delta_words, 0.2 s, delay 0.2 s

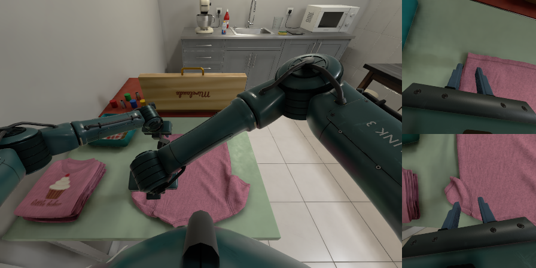R -135 434 240, -21 90 37, 98 17 14, 39. L -177 497 526, -1 87 50, 100 1 0, 30. Base. Head 0 43. Camera 1346, 0 68 73, 100 0 0

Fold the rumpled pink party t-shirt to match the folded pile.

R left 44 down 23 near 4 tipaway 6 ccw 15 tipright 4 L right 0 tipaway 0
